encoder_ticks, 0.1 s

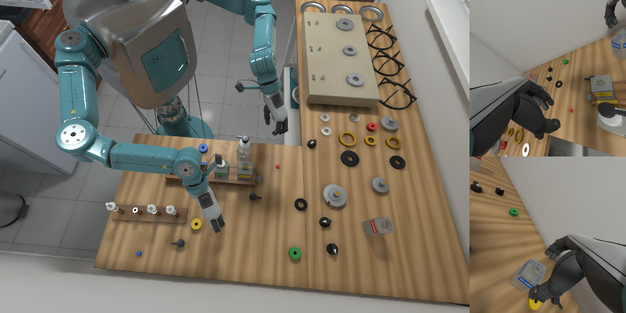R joints 89 44 -88 77 50 -70 70, 643 -340 144, 0 0 -100, 87 -49 0, 74, tips 15 2 125, 24 91 126, 6 91 125. L joints 95 12 -86 70 62 -66 46, 629 8 213, 0 0 -100, -96 29 0, 30, tips 15 -24 124, 24 -69 126, 6 -70 126. Torso joints 319. Base. Camera 786 -422 893, -25 34 -90, 80 61 1
3055,2547,1047,2923,2622,1253,2843,74,15,2,125,24,91,126,6,91,125,3133,2182,1072,2845,2750,1296,2571,30,15,-24,124,24,-69,126,6,-70,126,319,0,0,2048

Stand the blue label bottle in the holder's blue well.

3039,2532,1047,2880,2617,1282,2830,74,15,2,125,23,91,125,7,92,125,3133,2182,1073,2845,2750,1296,2570,30,15,-24,124,24,-69,126,6,-69,126,319,0,0,2048
